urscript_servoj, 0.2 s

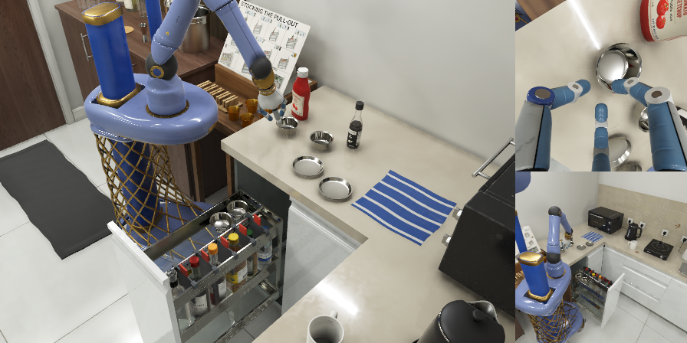R joints -17 21 -12 126 46 33 -43, 450 126 562, 12 34 -93, 97 14 17, 32, tips 0 -24 146, 21 12 146, -20 12 146. Torso joints 579. Base. Camera 980 -1163 1480, -33 69 -65, 90 43 1
servoj([-0.2987, 0.3690, -0.2107, 2.1923, 0.8039, 0.5781, -0.7480])
rq_move(198)
set_thumb([0.000, -0.024, 0.146])
set_index([0.021, 0.012, 0.146])
set_middle([-0.020, 0.012, 0.146])
set_torso([0.579])
set_base([0.000, 0.000, 0.0000])

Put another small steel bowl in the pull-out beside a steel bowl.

servoj([-0.2995, 0.3876, -0.1909, 2.1872, 0.8304, 0.5575, -0.7582])
set_middle([-0.021, 0.012, 0.146])
set_base([0.000, 0.000, 0.0001])
